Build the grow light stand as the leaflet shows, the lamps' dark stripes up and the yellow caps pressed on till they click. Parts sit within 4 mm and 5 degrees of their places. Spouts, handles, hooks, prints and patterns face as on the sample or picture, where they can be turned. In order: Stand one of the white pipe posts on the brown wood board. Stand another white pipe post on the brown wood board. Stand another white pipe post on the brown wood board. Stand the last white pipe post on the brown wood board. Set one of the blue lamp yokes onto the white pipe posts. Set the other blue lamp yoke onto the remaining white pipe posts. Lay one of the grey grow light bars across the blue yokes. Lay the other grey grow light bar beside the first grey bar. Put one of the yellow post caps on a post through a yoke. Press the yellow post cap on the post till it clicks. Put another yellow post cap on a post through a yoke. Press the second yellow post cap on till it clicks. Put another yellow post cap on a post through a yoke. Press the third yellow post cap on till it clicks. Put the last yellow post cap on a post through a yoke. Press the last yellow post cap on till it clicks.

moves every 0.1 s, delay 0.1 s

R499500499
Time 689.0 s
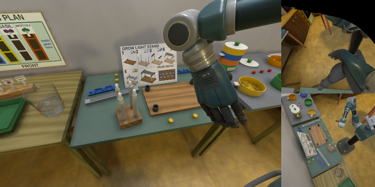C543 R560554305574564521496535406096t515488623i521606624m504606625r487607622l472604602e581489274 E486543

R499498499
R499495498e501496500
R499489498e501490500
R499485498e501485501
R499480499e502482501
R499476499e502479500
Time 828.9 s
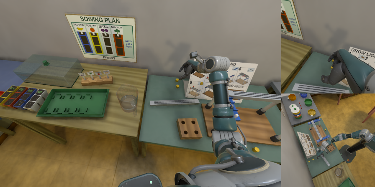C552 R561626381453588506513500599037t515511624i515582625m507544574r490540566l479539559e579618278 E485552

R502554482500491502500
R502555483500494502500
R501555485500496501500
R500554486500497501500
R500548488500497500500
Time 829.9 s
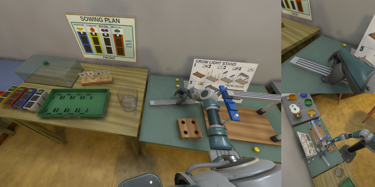C552 R562666371449586498496500600037t515511624i515582625m507544574r490540566l479539559e575625266 E485552

hold
hold
R499507499t500505500i500497500
R499515499t500506500i500495500
R499519499t500502500i500499500
R500516499t500506499i501495499r500500499
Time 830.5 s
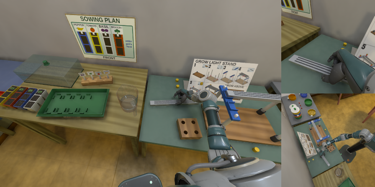C552 R562671371449586498496500600030t515516625i515578626m507544574r490540566l479539559e574625267 E485552

R500514498500500500500t500501500i500498500r499500500
R500512498t500504500i500495500
R499507499t500499500i500501500r500500501
R499502499i500501500
hold
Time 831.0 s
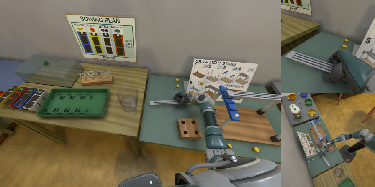C552 R562677371449586498496500600028t515518624i515576625m507544574r490540566l479539559e573626268 E485552

Rt500502500i500497500
Rt500505500i500495500
hold
Rt500504500i500495500
Rt500503500i500495500
Rt500503500i500495500
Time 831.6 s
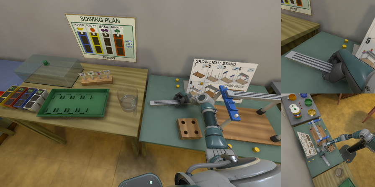C552 R562676371449586498496500600021t515522624i515571625m507544574r490540566l479539559e573626267 E485552

Ri500497500r500500499
Rt500509498i501491498m500500498r500500498l500501498
Rt501516496i502485496m500500497r500500497l501500497
Rt501517496i502484495m500500497r500500497l501501497
R499498499t502518496i503482495m500500497r500500497l501501497
R499494499m500500497r500500497
R499488499m500500497r500500497l500500498e499500501
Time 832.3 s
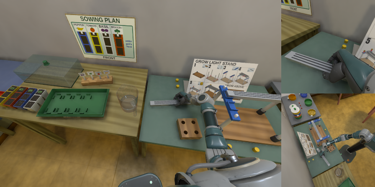C552 R562676371449586498496500600018t515524624i516569625m507544570r490540562l479540556e573626267 E485552

R500481499i502483495m500500497r500500497l500500498
R499477499
R500477499m500500497r500501497l500501498
R500480499
R500488499m500500497l500501498
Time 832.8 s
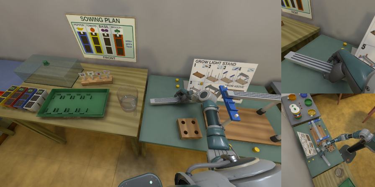C552 R562667371449586498496500600018t515524624i516569625m507544565r490540558l479541553e575625266 E485552

hold
R499498499m500501498r499501499
hold
R499496500
R500488502r500502499
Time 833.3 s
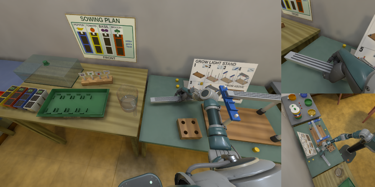C552 R562665371449586498496500600018t515524624i516569625m507545562r490541557l478542551e575625266 E485552

R500477504
R501464507
R502454509
R505448509
R508447506500501501500
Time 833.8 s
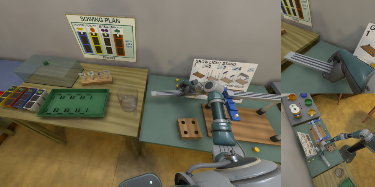C552 R563647375449586498496500600018t515524624i516569625m507545562r490543556l478541551e579621271 E485552

R512448502
R516449499500501500500
R522452495500501500500
R526453492500502500500
R530457487500502500500
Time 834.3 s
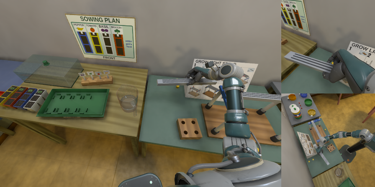C552 R573622374449586499499500600018t515524624i516569625m507545562r490543556l478541551e588613274 E485552

R533462484499502500500
R536467480499502500500
R538471478500502500500t503518495
R540476475500502500500
R542480473499502500500e512491490
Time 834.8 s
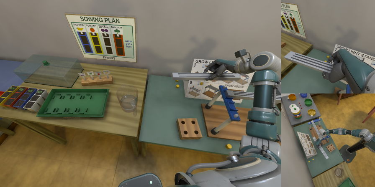C552 R592605365449586501503500600018t516524624i516569625m507545562r490543556l478541551e597606270 E485552

R543484472499502500500
R543488471500502500500
R543491470500502499500
R543494470499502499500
R543497469499502499500
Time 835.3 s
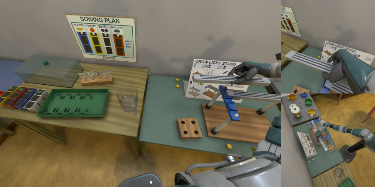C552 R614600350449586503507501600018t516524624i516569625m507545562r490543556l478541551e602602264 E485552

R543501469499502500500
R543504469500502500500
R542506469500502499500
R541509469499502499500
R541513469499502499500
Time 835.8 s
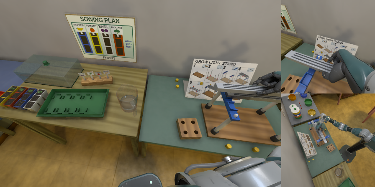C552 R636603335449586504511501599018t516524624i516569625m507545562r490543556l478541551e606599259 E485552

R539517470499502499500
R535519473500503499500
R526518480
R516516487499502499500
R507509494
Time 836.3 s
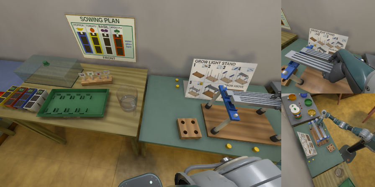C552 R652612323449586506514502599018t516524624i516569625m507545562r490543556l478541551e608596255 E485552

hold
hold
hold
R498499499
hold
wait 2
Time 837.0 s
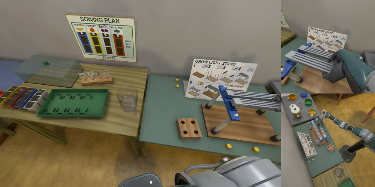C552 R653613323450586506515502599018t516524624i516569625m507545562r490543556l478541551e609596255 E485552

hold
R498499500
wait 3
R498502500501499500500
R498505500502498499500
R498507500
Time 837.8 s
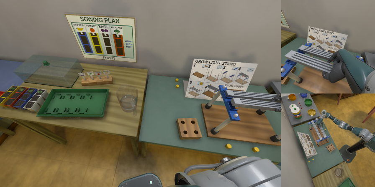C552 R652614323450586506514501599018t516524624i516569625m507545562r490543556l478541551e608596255 E485552

R498508499
R498509499
R499508499
R499504499
hold
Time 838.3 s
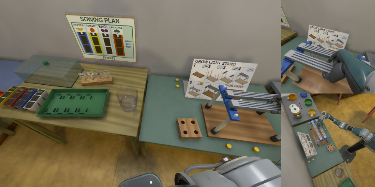C552 R652618323450587506513500599018t516524624i516569625m507545562r490543556l478541551e607598255 E485552

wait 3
Rt501509498i501491498
Rt501500500i500499500
R498500499t500499500i500501500
Rt500499500i500502500
Rt500499500i500502500
R499499500t500498500i500502500
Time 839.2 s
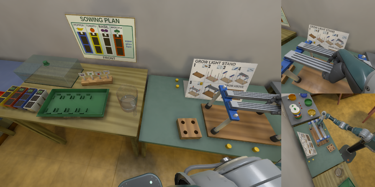C552 R652619323451587506513500599022t516522624i516571625m507545562r490543556l478541551e607598255 E485552

Rt500495500i500505500m500499504r500498504l500500502
Rm500498507r500499503l500499503
Rt499497500m500499508r500498507l501498506
Rm500500506
Rm500500505r500500504l500500503
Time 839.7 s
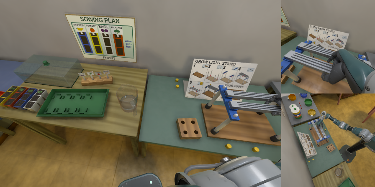C552 R652619323450587506513500599028t515517624i516576625m507544571r490541562l479540556e607598255 E485552

Rr500500502l500500502
Ri499500500r500500502l500500502
R498498499
R498494499r500500502
R499489499
R499483499
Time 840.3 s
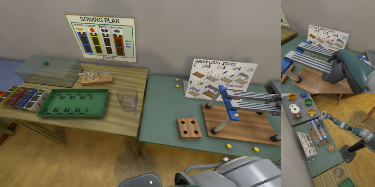C552 R652617323450587506513500599028t515517624i515576625m507543574r490541566l478540559e608597255 E485552

R499478498
R498479494500503501500
R499483486501507503500
R500490477501512504500
R501495468501516504500
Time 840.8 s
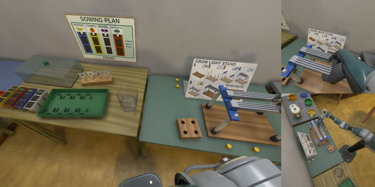C552 R653608319449585510520500598028t515517624i515576625m507543574r490541566l478540559e607599252 E485552

R502502461502518505500
R504510458502519505500
R507521459502519505500
R508532462503519505500
R508541465503518505500
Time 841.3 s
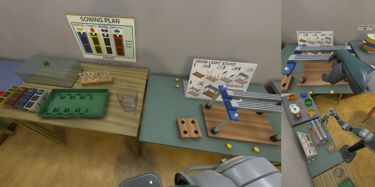C551 R655614301449580530551500586028t515517624i515576625m507543574r490541566l478540559e597612241 E485552

R508547470503518504500
R508551476503518504500
R506554481504518504500
R505555486504518503500
R503557489504518502500
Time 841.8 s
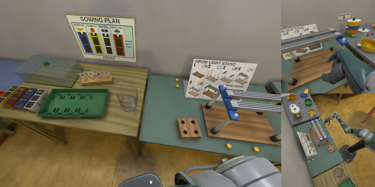C551 R660639289455573552576500566028t515517624i515576625m507543574r490541566l478540559e583623237 E485552

R502556493504518502500
R500553496504518502500
R499544500504515502500
R498533502503512501500
R499519502502507500500
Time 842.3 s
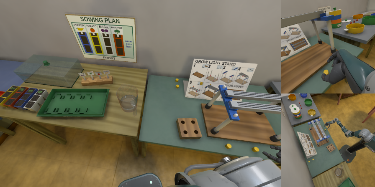C551 R662665287470567568591500541028t515517624i515576625m507543574r490541566l478540559e572629241 E485552

R498508501500503500500
hold
hold
hold
hold
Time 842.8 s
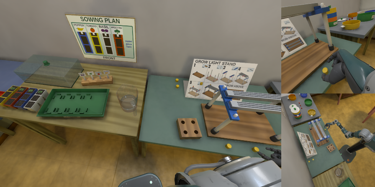C551 R661669287473566570593500537028t515517624i515576625m507543574r490541566l478540559e571630242 E485552

hold
hold
R500499501
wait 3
R497506504t500505500i500494500
R496513509
R496517510t500505500
